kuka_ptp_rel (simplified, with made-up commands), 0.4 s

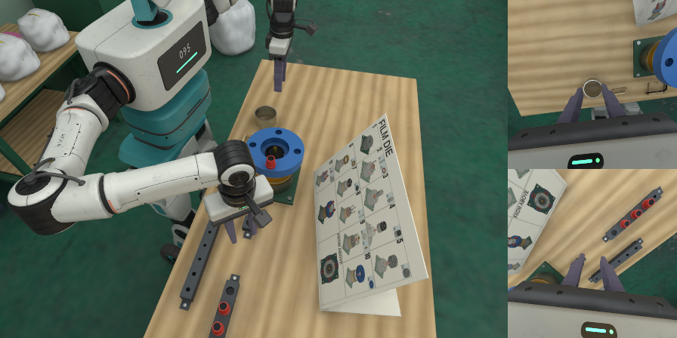R joints 108 58 -102 100 -80 92 -99, 461 -311 158, 0 1 -100, -65 -76 0, 39. L joints 117 54 -100 127 -70 90 -97, 340 200 187, 0 0 -100, 19 -98 0, 46. Torso joints 387. Base. Camera 641 -592 824, -28 54 -79, 90 43 -3

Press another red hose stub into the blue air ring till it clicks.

R: PTP_REL {A1 -2.19, A2 7.00, A3 -2.95, A4 -7.98, A5 -3.20, A6 -2.47, A7 -0.05}
